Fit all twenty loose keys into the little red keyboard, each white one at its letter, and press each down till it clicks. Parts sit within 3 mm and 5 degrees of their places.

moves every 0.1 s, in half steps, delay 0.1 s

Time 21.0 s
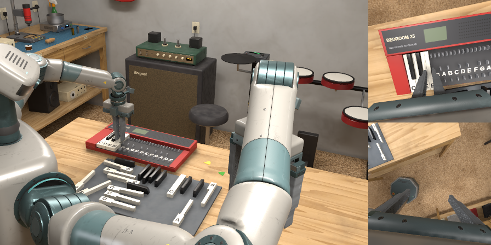C526 R538628420500600500562500422128e513600349 L433717652500600500590500457016e359625617

L498498498500500500484
hold
hold
hold
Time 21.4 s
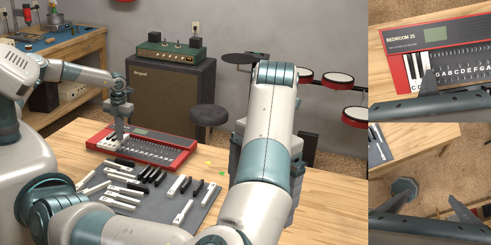C526 R538628420500600500562500422128e513600349 L433717652500600500590500457000e359625617

L498500500
L498510500
L498522500
L498528498
L498528498
hold
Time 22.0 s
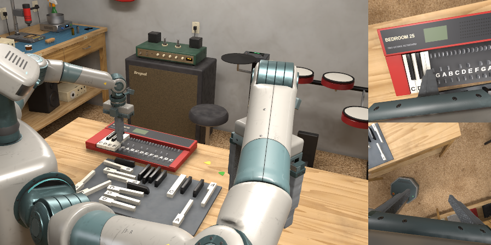C526 R538628420500600500562500422128e513600349 L433718652500600500590500457000e360625617

L498526500
hold
hold
hold
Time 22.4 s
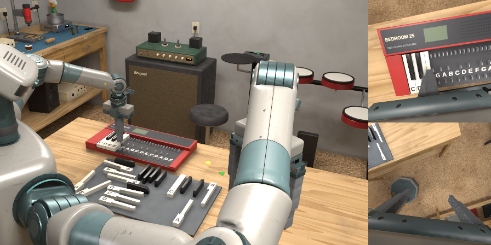C526 R538628419500600500563500422128e513600349 L433718652500600500590500457000e360626617

L498506500
L498488500
L498472500
L498458498500500498524
L492454483
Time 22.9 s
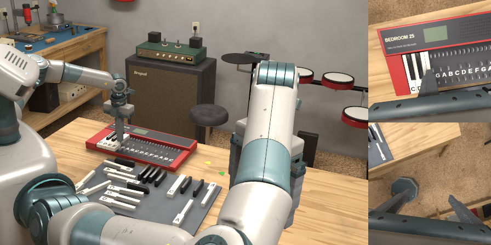C526 R538628420500600500562500422128e513600349 L434718653500600500590500457000e360625617

L485460466e476476496
L476472439500498500500
L468484415
L458492392498496500500
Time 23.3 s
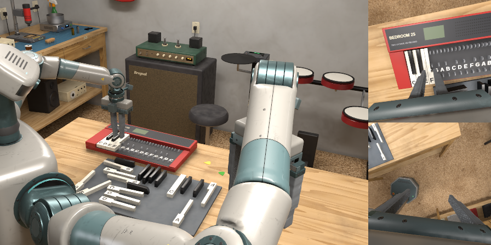C526 R538628419500600500562500422128e513601349 L432711649500600501590500457024e356622617

L451496377498494500500
L448496369e428522493
L446498366498494500500e434524492
L449498365e445518491
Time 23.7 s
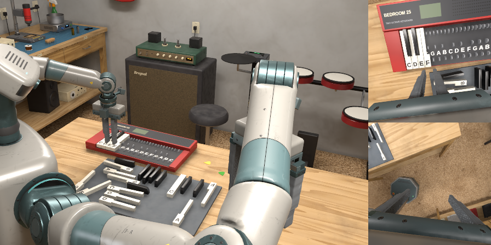C526 R538628420500600500562500422128e513600349 L426710631501600501592500460024e344622615

L446500366498494502500
L449498365
L448500367498494502500
L452504375
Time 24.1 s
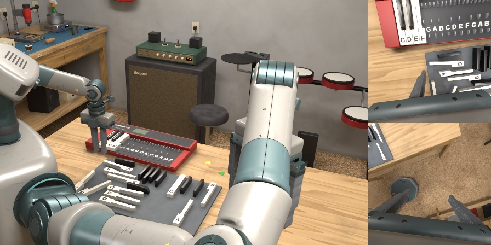C526 R538628420500600500562500422128e513600349 L418710610500600501593500462024e335625613

L456512389
L466522414498498500500
L476532437
L485536464
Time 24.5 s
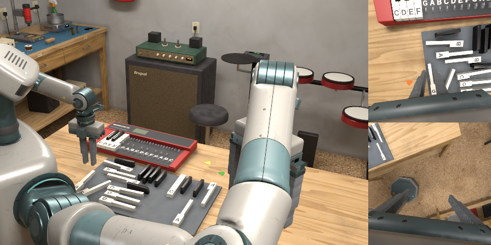C526 R538628420500600500562500422128e513600349 L412712591500600501593500464024e331627612

L492532481e512502503
L495522493e512500501
hold
hold
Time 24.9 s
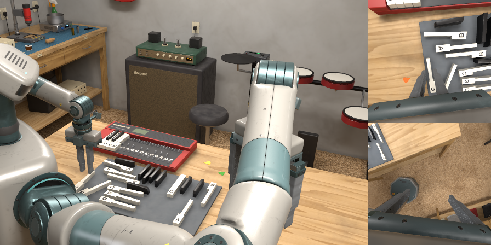C526 R538628420500600500562500422128e513600349 L410717587500600500593500464024e332628613

hold
hold
hold
L500510500
L500522500
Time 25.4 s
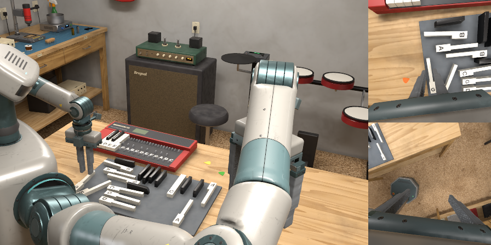C526 R538628420500600500562500422128e513600349 L410718587500600500593500464024e332628613

L500532498
L500536498
L498530500e508524503
L498522500e502524502
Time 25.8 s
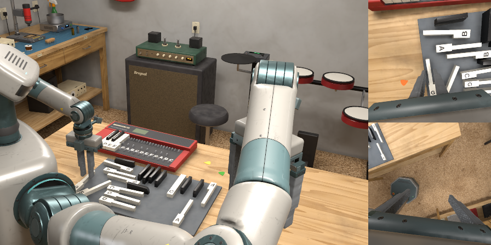C526 R538628420500600500562500422128e513600349 L411723587500600500593500464024e334629613

L498512500
hold
hold
hold
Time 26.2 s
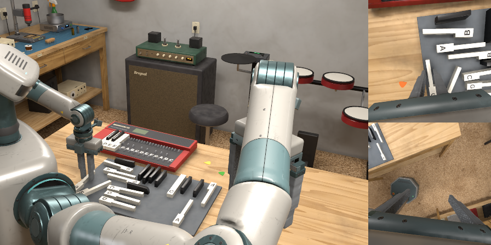C526 R538628420500600500562500422128e513600349 L410725587500600500593500464024e334632613

L498500500500500500476
hold
hold
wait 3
L498468498
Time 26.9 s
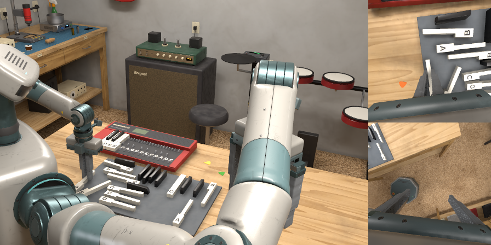C526 R538628420500600500562500422128e513600349 L410725587500600500593500464011e334632613

L500438500
L505420513
L511426527
L527444557500502500500
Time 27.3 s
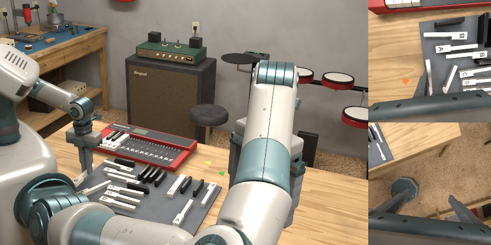C526 R538628420500600500562500422128e513600349 L411717588501600500593499464011e332630613

L542462586500504500500e522478504
L554478612e539478508
L560488628502504500500
L564494635502504500500
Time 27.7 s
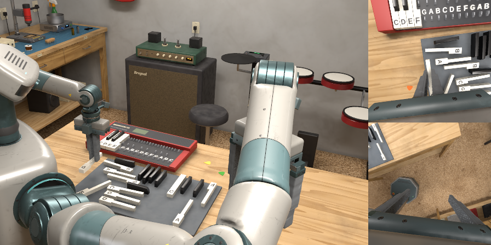C526 R538628420500600500562500422128e513600349 L417711601500600499593500463011e334627613

L565496639502506498500
L567498639
L567500639502506498500
L567498639e589494511
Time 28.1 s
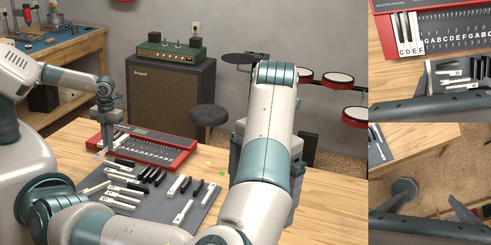C526 R538628420500600500562500422128e513600349 L427710623500600499592500460011e343626615

L565500637504506498500
L560502628504504498500
L554506612
L540512586
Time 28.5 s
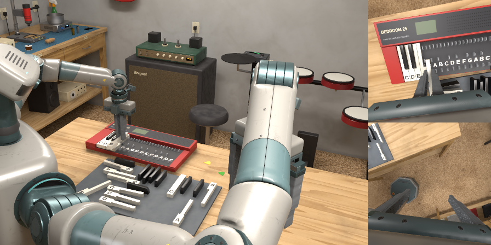C526 R538628420500600500562500422128e513600349 L437711645500600499591499458011e357625617

L530518563
L517520536
L506518517
L502512504
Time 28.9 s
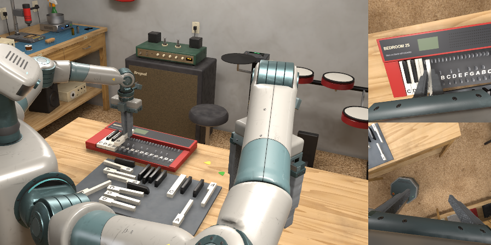C526 R538628420500600500562500422128e513600349 L442713655500600500591500458011e367628618

hold
hold
L498500500
hold
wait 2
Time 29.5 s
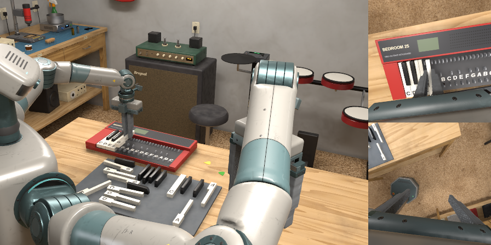C526 R538628420500600500562500422128e513600349 L442715655500600500591500458011e367629618

L498504500
L498510500
L498518500
L498522498
L498524498
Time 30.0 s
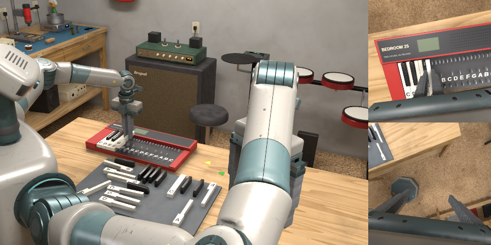C526 R538628420500600500562500422128e513600349 L442716656500600500591500458011e368629618

L498526498
L498528500
L498528500
L498526498
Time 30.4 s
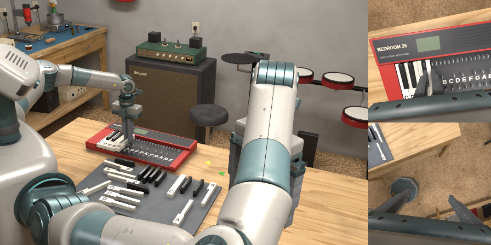C526 R538628420500600500562500422128e513600349 L442720655500600500591500458011e368631618

L498526498
hold
L498522498
L498508498
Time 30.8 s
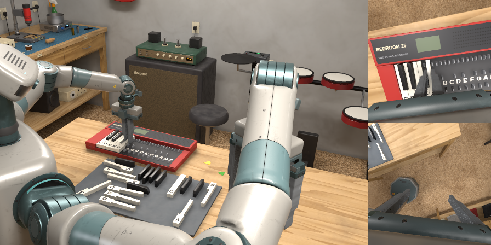C526 R538628419500600500563500422128e513600349 L442721656501600501591500458011e369632618

L498494498
L498490498
hold
L498490498
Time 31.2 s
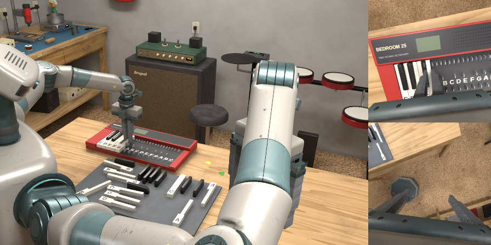C526 R538628420500600500562500422128e513600349 L442721656500600501591500458011e368632618

hold
hold
hold
L498490498498500500510
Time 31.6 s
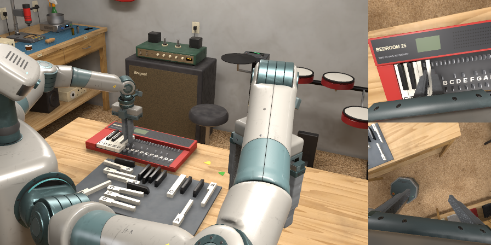C526 R538628420500600500562500422128e513600349 L442721656500600501591500458011e368632618

L498490498498500500505
hold
hold
L498488500e510490499
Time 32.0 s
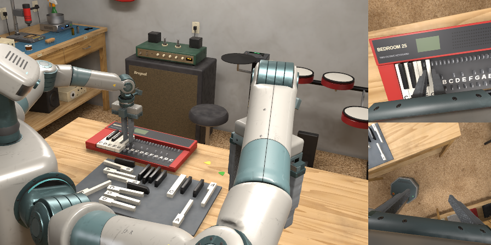C526 R538628419500600500562500422128e513600349 L442720655501600500591500458016e368631618

L498464500
L503446492500500500507
L508444479
L520458456
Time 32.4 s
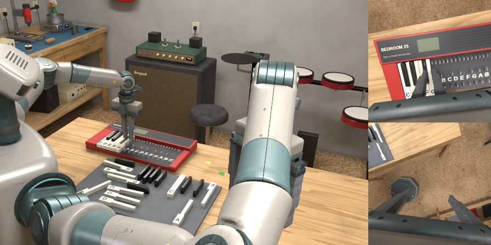C526 R538628420500600500562500422128e513600349 L442715655500600500591500458023e368629618

L535470431
L549482404
L559490385
L564494374e545484494
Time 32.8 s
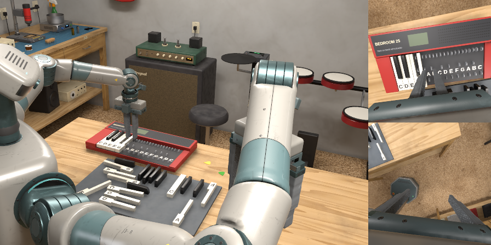C526 R538628420500600500562500422128e513600349 L448711645500600500591500458023e368626617

L567498370500498500500e553484493
L567498368e563482490
L567498368
L567498368
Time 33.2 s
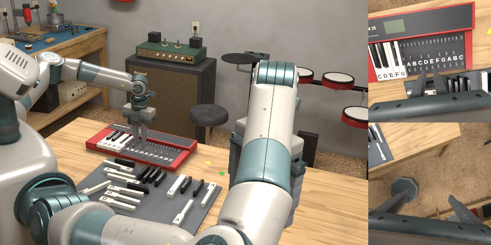C526 R538628420500600500562500422128e513600349 L460710625500600501591500459023e375623616

L567498370
L567498370498498500500
L567498368e589490474
L567498368e595488469
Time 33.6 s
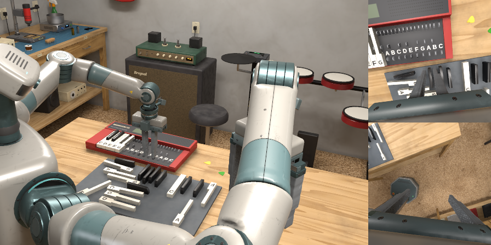C526 R538628420500600500562500422128e513600349 L471710604500600501591500459023e387621614

L567498368e600490463
L567498370e600494459
L565500370e603496454
L567500370
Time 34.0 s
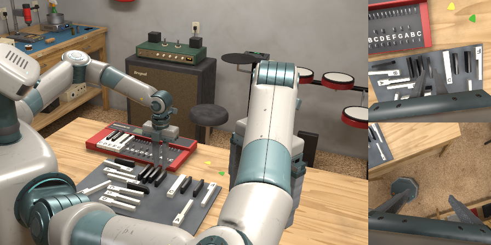C526 R538628419500600500562500422128e513600349 L482710584500600500591500460023e402619609

L567498370498498498500
L567498370
L567498370
L562500375500498500500
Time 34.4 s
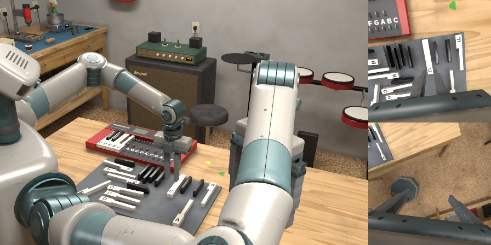C526 R538628419500600500562500422128e513600349 L494710563500600500592500460023e418618601

L557506385
L547516404e574508437
L535528429
L520534456
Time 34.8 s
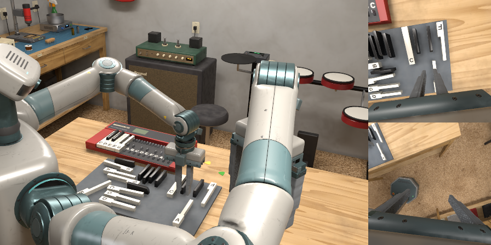C526 R538628419500600500562500422128e513600349 L504712546500600500592501461023e433619591

L508534477
L503526492
hold
hold
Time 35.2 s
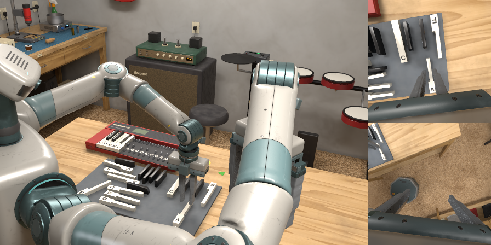C526 R538628420500600500562500422128e513600349 L506717542500600500592500461023e438622586

hold
hold
L496498500
hold
hold
L496498502
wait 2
L496510502
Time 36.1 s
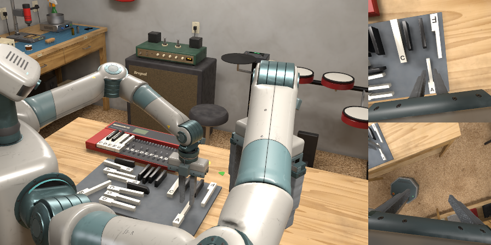C526 R538628419500600500562500422128e513600349 L506717542500600500592500461023e438623587

L496524502
L496534500
L498536500
L498530500
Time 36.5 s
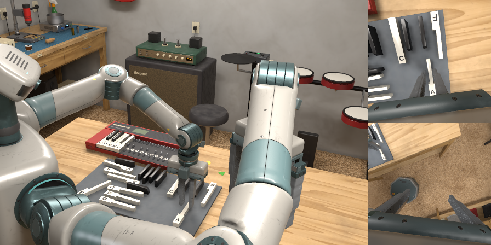C526 R538628419500600500562500422128e513600349 L506721542500600500592500461023e439625587

L498522500
L496512500
L496506500
hold
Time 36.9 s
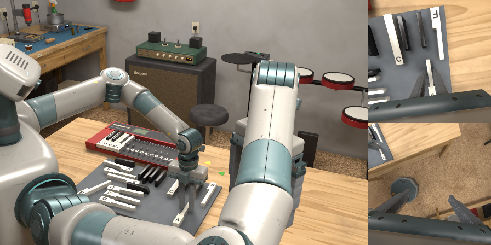C526 R538628419500600500562500422128e513600349 L506725542500600500592500461023e439627586

hold
L498498502
L498498502500500500477
hold
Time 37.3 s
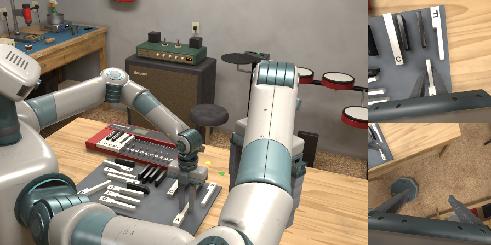C526 R538628419500600500562500422128e513600349 L506725542500600500592500461021e439628586

hold
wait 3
L498466500
L496436502
L491420513
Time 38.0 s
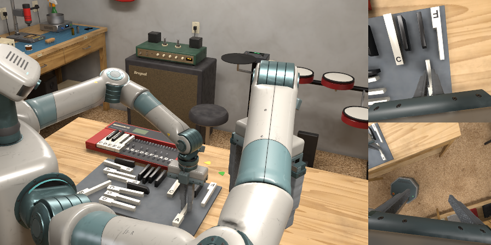C526 R538628419500600500562500422128e513600349 L506725542500600500592500461011e439627586

L481426528
L468444559
L453462588
L441478615500502500500
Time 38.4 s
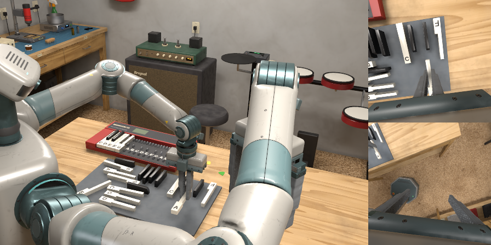C526 R538628419500600500562500422128e513600349 L504713545500600500592500461011e435620589

L431490630e407492570
L429496636
L429496638
L429498638500502500500
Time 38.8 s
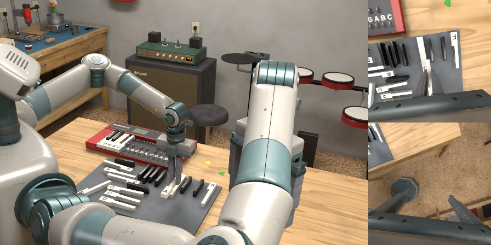C526 R538628420500600500562500422128e513600349 L494711564500600500592500460011e420619600

L428498640
L428500640
L426500640
L426498640e410508534
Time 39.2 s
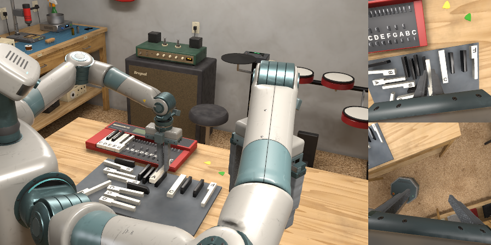C526 R538628419500600500562500422128e513600349 L483711586500600500591499459011e403620609

L428498640500502500500
L428498640
L428500640
L426500640
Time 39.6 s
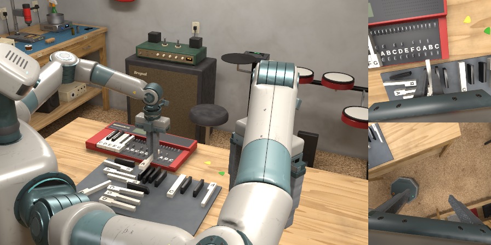C526 R538628419500600500562500422128e513600349 L471710608501600499591499459011e388622614

L428498640502502500500
L428498640e449510509
L429498638
L434502628
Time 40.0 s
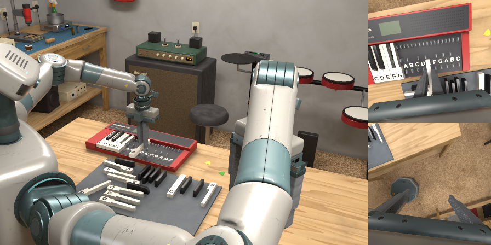C526 R538628420500600500562500422128e513600349 L460711630500600499591499458011e377624616

L441504613
L453512588
L466518561
L481520534
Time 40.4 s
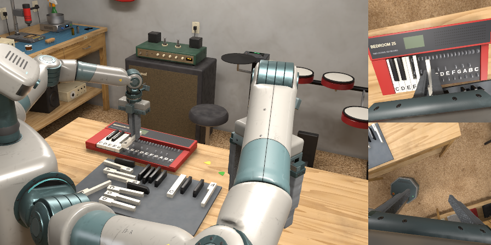C526 R538628420500600500562500422128e513600349 L450712648500600499591499458011e372627617

L491516515
L495510506
hold
hold
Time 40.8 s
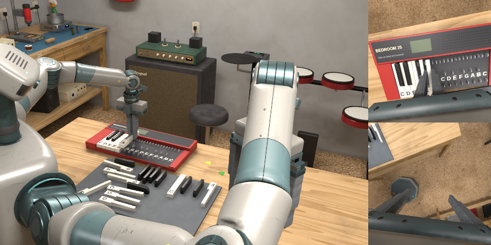C526 R538628420500600500562500422128e513600349 L448715653500600500591500458011e372628617

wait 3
L500498498
L500498496
hold
hold
